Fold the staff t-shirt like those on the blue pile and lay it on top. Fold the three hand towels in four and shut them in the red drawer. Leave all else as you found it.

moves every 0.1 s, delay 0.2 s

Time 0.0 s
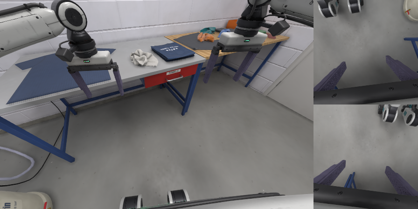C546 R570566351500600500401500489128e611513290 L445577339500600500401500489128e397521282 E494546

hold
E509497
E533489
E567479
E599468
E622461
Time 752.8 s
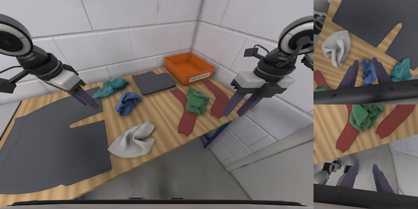C548 R576584316500600500600500501045e629536267 L433582324509598519409500541045e373524261 E500548

L485501512501499499500
L478502518502497499500
L473503522503497499500
L469504526503497499500
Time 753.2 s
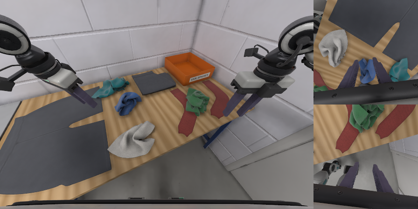C548 R576584316500600500600500501045e630536267 L428582329510597520408501540045e372525259 E500548

L467506529504496499500
L468508530504496499500
L469509530504496498500
L472511529504496498500
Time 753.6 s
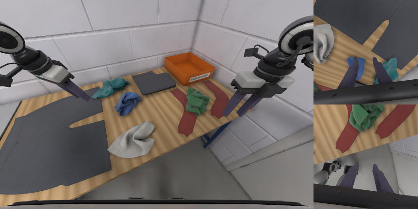C548 R576584316500600500600500501045e630536267 L413585341510596525406501535045e371528258 E500548

L474512528504496499500e502500504
L476513527504496499500e503502507
L478514527504496499500e504504509
L480516526504496499500
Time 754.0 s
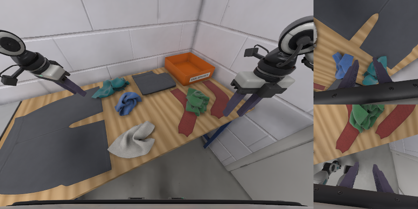C548 R576584316500600500600500501045e630536267 L403590352511595530405502530045e371529260 E500548

L482516526504496499500
L484518525504496499500
L485519524505496499500
L487519523505496499500
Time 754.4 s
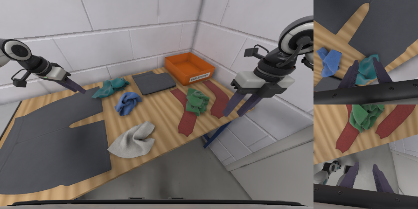C548 R576584316500600500600500501045e630536267 L394597363512593535403503524045e374531264 E500548

L489519523504496498500
L492519523504496498500
L492520522504496499500
L494521521504496499500
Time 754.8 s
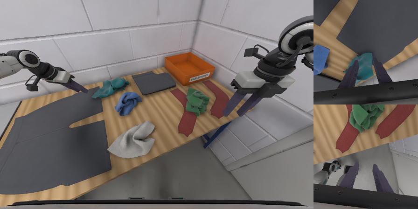C548 R576584316500600500600500501045e630536267 L388606375512590542402504518045e378536272 E500548

L496522521504497499500
L499523520503498499500
L500525519
L502525516
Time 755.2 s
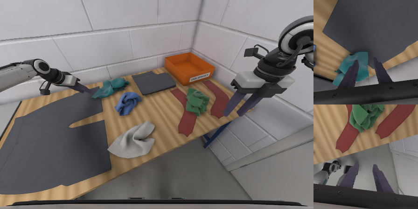C548 R576584316500600500600500501045e630536267 L386615383512588547401505515045e382541277 E500548

L503523513
L503518509
L503513506
L502507503
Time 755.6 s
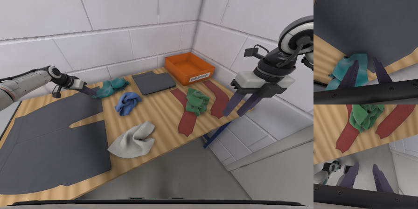C548 R576584316500600500600500501045e630536267 L387625389512587547401506514045e391548285 E500548

hold
hold
hold
L500500501
